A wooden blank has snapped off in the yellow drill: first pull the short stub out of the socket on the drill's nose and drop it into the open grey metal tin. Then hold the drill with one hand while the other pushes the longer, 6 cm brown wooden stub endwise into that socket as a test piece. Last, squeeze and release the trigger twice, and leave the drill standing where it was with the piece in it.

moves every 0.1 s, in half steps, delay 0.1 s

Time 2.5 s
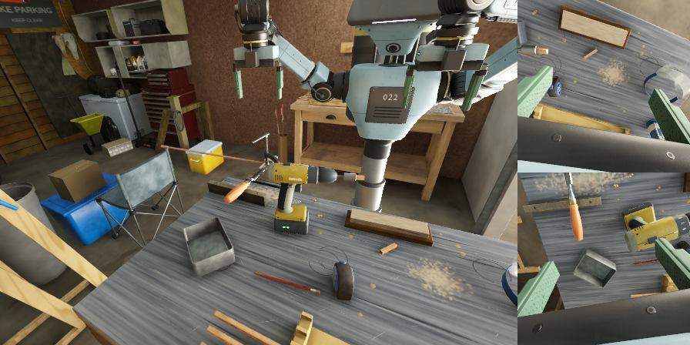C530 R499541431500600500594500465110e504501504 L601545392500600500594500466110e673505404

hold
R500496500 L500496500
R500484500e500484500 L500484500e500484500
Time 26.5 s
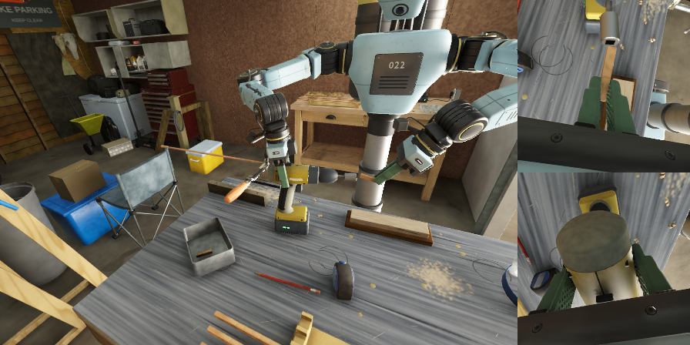C530 R516597405517598496523500597058e493542481 L575591389443579522541504591009e677528389

R500500500500500500490
R500502500500500500490
R500506500500500500490
hold
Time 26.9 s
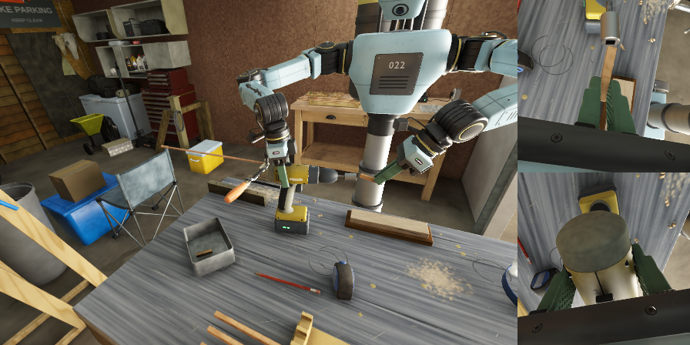C530 R516597405517598496523500597058e492542481 L575591389443579522541504591009e677528389

hold
L499500498
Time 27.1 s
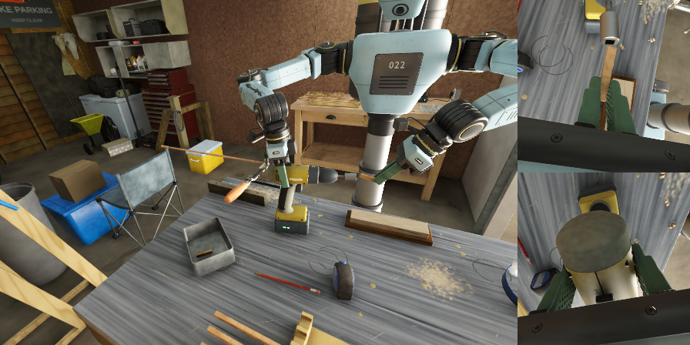C530 R516597405517598496523500597058e493542481 L575591389443579522541504591009e677528389

L499500498500502500500
hold
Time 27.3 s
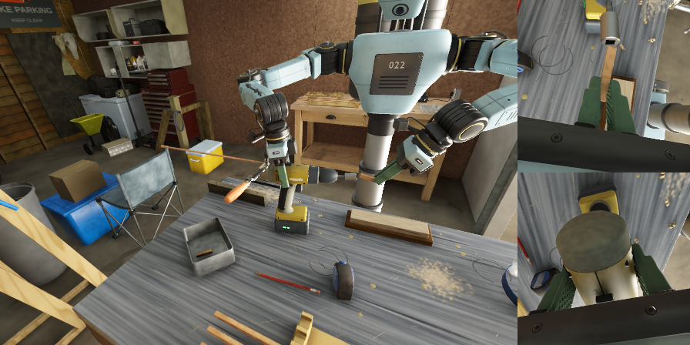C530 R516597405517598496523500597058e492542481 L575591389443579522541505591009e677528389

hold
hold
L494504502
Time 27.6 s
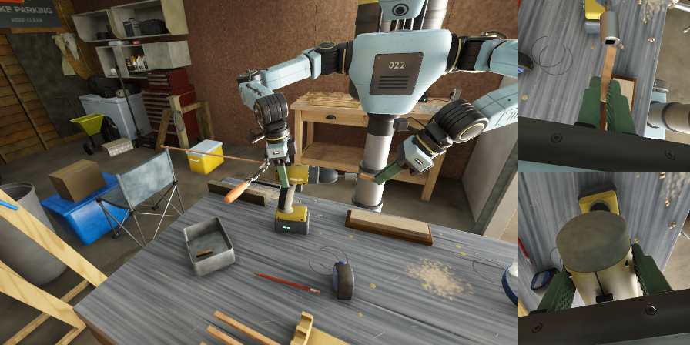C530 R516597405517598496523500597058e492542481 L575591389443579523542504591009e677528389

L491506504
L490506502
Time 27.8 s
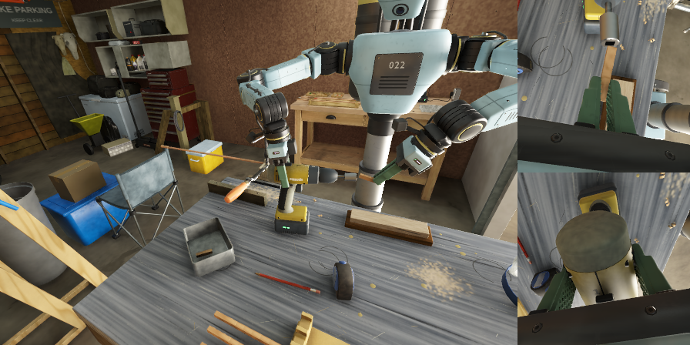C530 R516597405517598496523500597058e492542481 L574592389443579523542504591009e677529389

L493504500
L496504498
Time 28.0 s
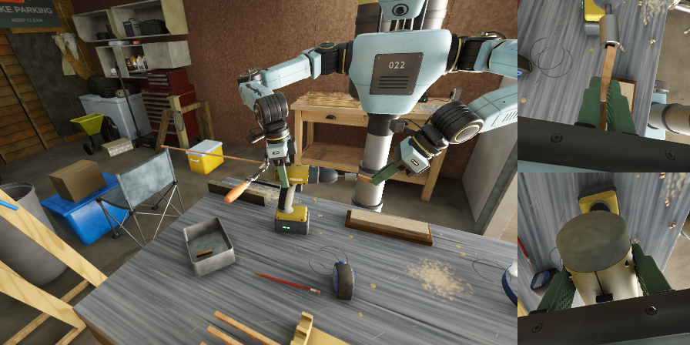C530 R516597405517598496523500597058e492542481 L573592390443579523542504591009e676529389

L497504495
L497506495
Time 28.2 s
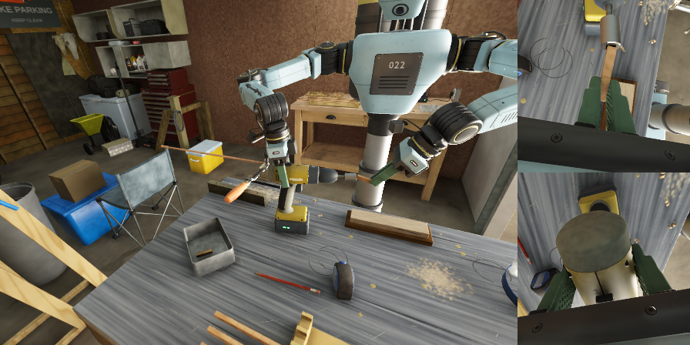C530 R516597405517598496523500597058e492542481 L573593389443579523542505591009e675529389

L497506495
L498504497500496500500
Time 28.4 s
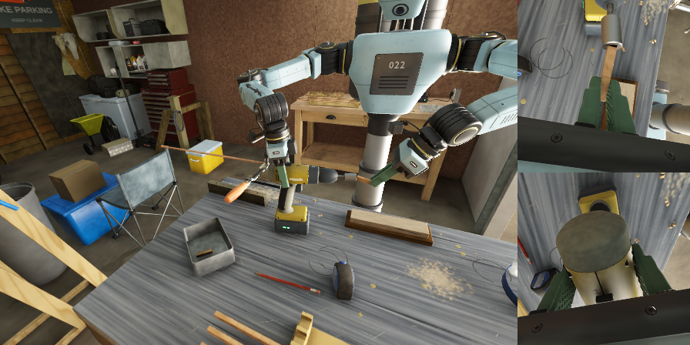C530 R516597405517598496523500597058e493542481 L572593389443579523543504590009e675530389

L497502500499494496500e487482499
L497498502499490488500
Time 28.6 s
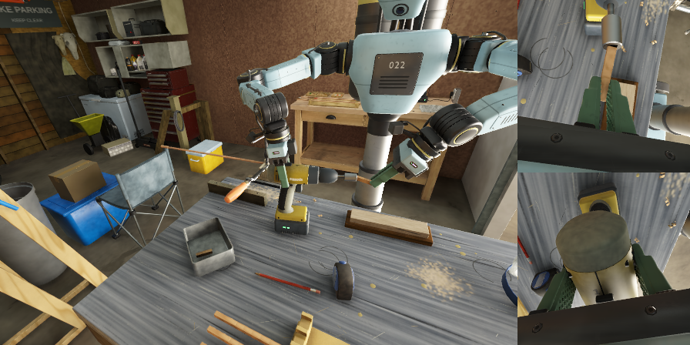C530 R516597405517598496523500597058e493542481 L572593389443579522541504591009e675530389

L492496506499484484500
L490492510498480480500
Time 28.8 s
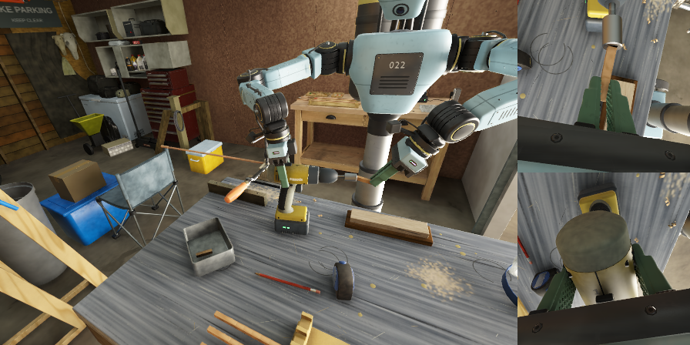C530 R516597405517598496523500597058e492542481 L572593389446582520538503593009e673527389

L486492512498480480500
L489494508498486487500
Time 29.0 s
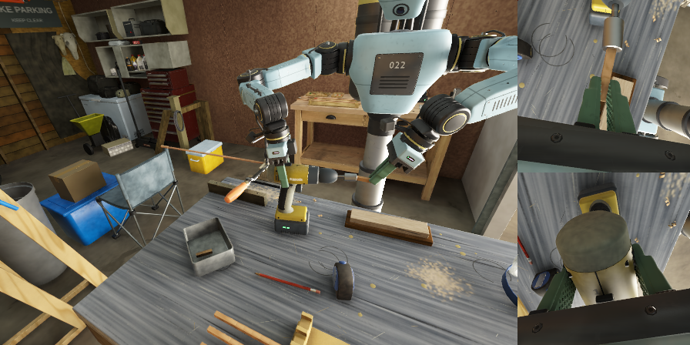C530 R516597405517598495523500597058e492542481 L572592390451586515531501595009e670521389

R502508499
L494500502
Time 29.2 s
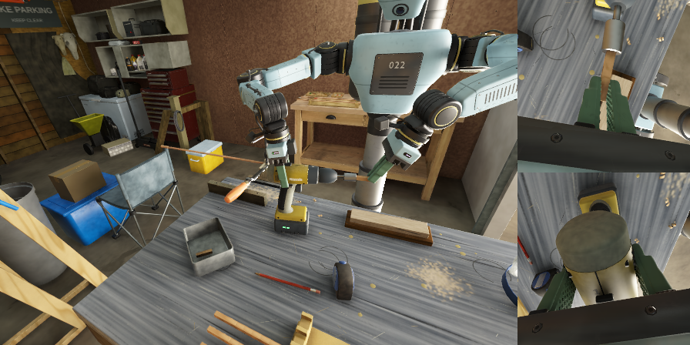C530 R516597405517598496523500597058e492542481 L571591391455588512527500596009e666517390

hold
L492500503
L485498506499496498500
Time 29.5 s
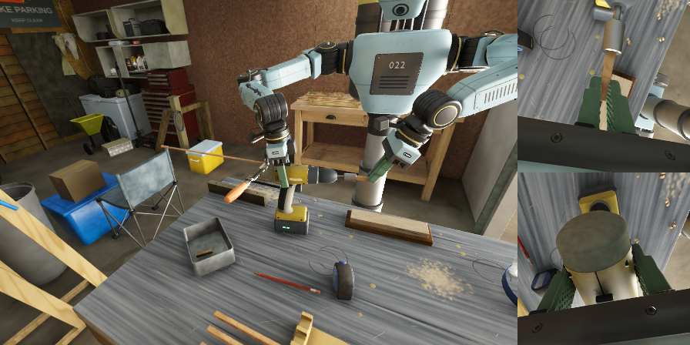C530 R516597405517598496523500597058e492542481 L571591391454588512527500596009e666517390

L477496509498492494500
L472496510499494496500
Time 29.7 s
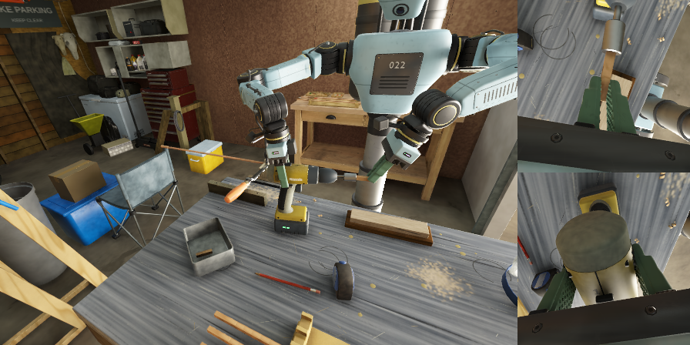C530 R516597405517598496523500597058e492542481 L571591391455589511525500597009e665516390

L472498510
L472498510
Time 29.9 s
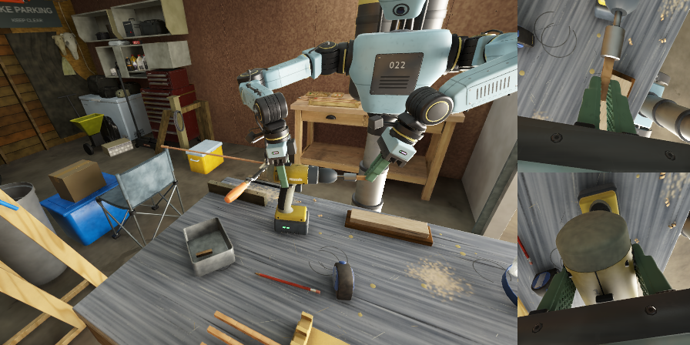C530 R516597405517598496523500597058e492542481 L569591392458590510523500597009e662515391

L474498508
hold
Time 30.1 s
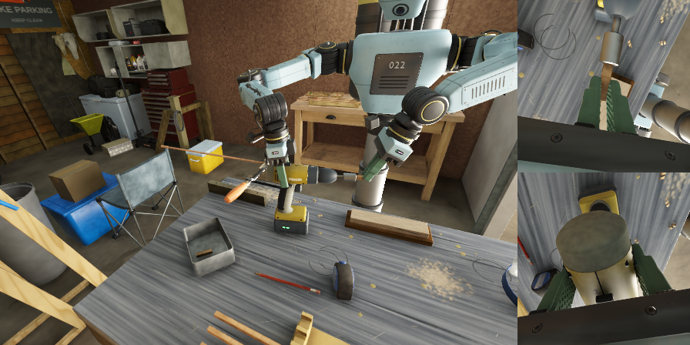C530 R516597405517598496523500597058e492542481 L568591392458590509523500597009e660515391

L483500504
hold
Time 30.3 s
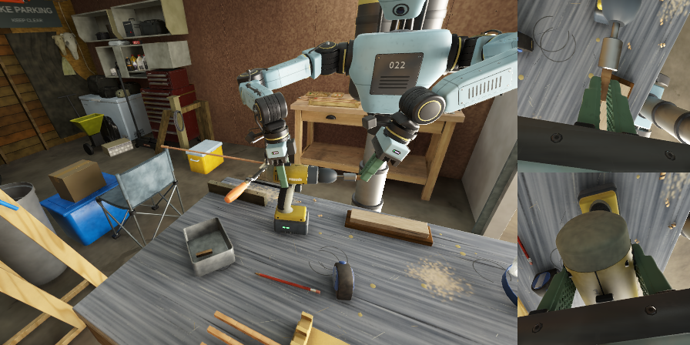C530 R516597405517598496523500597058e492542481 L567591393458590509523500597009e659515391

hold
L494498502
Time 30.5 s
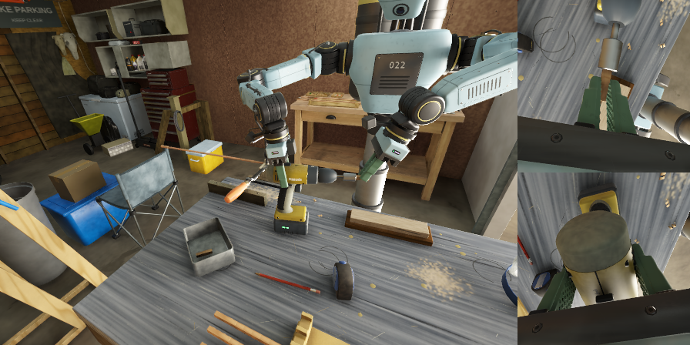C530 R515597405517598496523500597058e492542481 L567591393458590509523500597009e659515391

L498498501501500502531
R506504498
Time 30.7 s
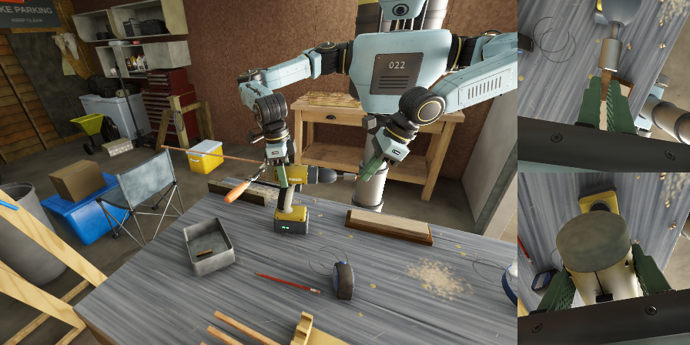C530 R515597405517598496523500597058e492542481 L567591393458590510523500597009e659515391

R504502499500500500540 L501500502501500502500
R504500499500500500540
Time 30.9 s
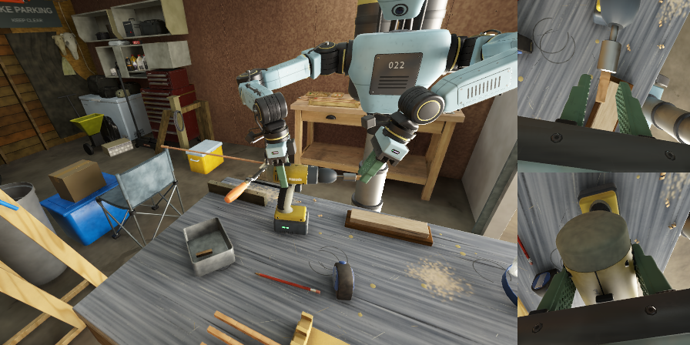C530 R516597405517598496523500597058e492542481 L566590393458590510523500597037e660515391

R503498498500500500535
R500498500 L500500500
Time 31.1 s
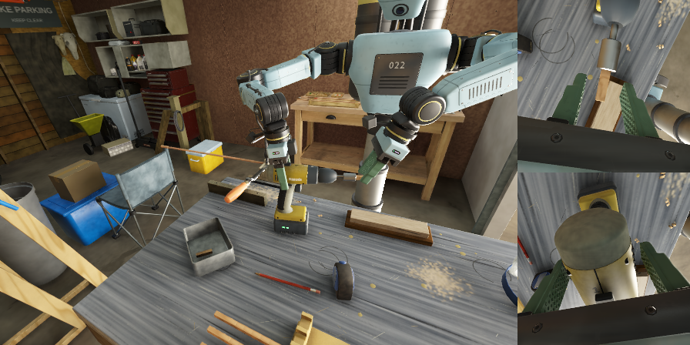C530 R516597405517599496523500597087e492542481 L567590393457590510523500597040e660515391

R498500501
hold
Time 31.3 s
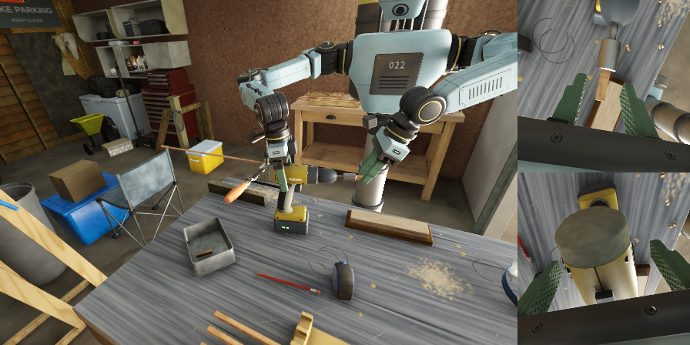C530 R516597405517598496523500597100e493542481 L566590393457590510523500597040e660515391

L503500498
L523492494
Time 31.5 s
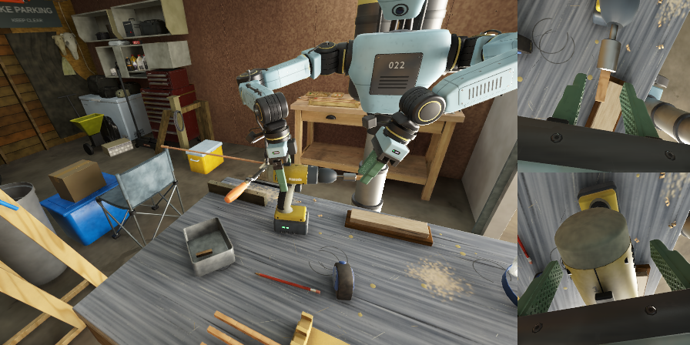C530 R516597405517598496523500597100e492542481 L566590393457590510523500597040e660515391

R500496500 L544480489
R498476501 L566468483
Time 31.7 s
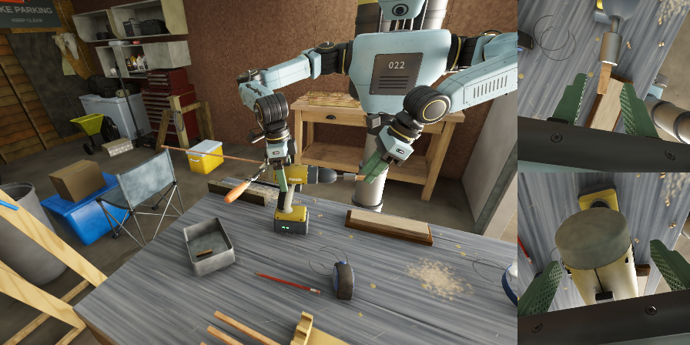C530 R516597405517598496523500597100e493542481 L570589392457590510523500597040e662515391

R496452501e496476501 L584458480
R492430503500498500500e494466502 L587450481
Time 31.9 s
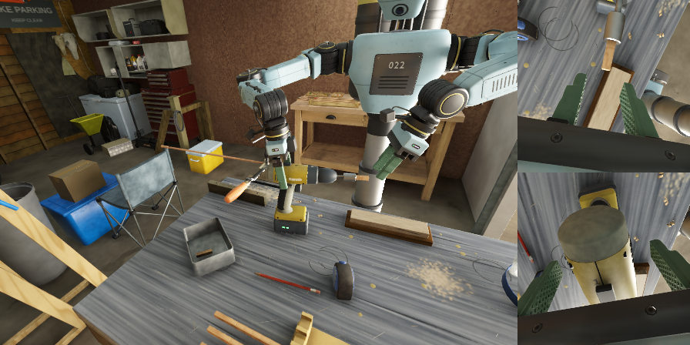C530 R516593405517598496523500597100e492541481 L578585390457590510523500597040e669513390

R492420506498494504500e493466505 L578448482
R496432512494486512500e492472510 L558458486
